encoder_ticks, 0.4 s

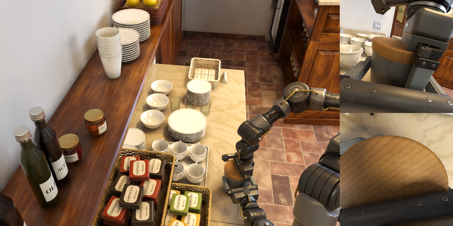R joints 81 -20 -120 67 -62 2 -65, 450 99 67, 0 0 -100, 90 -43 0, 110. L joints -14 19 -32 101 11 9 -171, 452 124 86, 91 -43 0, -43 -91 0, 108. Torso joints 946. Camera -124 919 1255, 62 -45 -64, -59 -80 0
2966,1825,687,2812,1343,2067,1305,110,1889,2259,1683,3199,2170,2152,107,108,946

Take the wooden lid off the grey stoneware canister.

2964,1824,688,2808,1342,2066,1303,98,1888,2260,1683,3201,2170,2149,107,98,945
